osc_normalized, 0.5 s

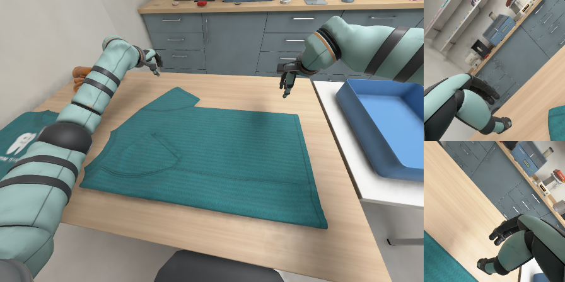R 700 -150 96, 0 0 -100, 100 1 0, 36, tips 13 15 105, 18 63 105, 3 64 105. L 805 353 99, 37 0 -93, -93 0 -37, 35, tips 13 -15 104, 18 -63 105, 3 -63 105. Base. Head 9 36. Camera 239 15 405, 57 13 -81, 16 -99 -5

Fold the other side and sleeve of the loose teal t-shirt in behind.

[-0.179, -0.232, -0.156, 0.000, 0.000, 0.000, 0.12, 0.000, 0.000, 0.000, 0.000, 0.000, 0.000, 0.000, 0.000, 0.000, -0.097, -0.213, -0.144, 0.002, 0.278, -0.012, 0.12, 0.000, 0.000, 0.000, 0.000, 0.000, 0.000, 0.000, 0.000, 0.000, 0.000, 0.000, 0.000, 0.000, 0.000]
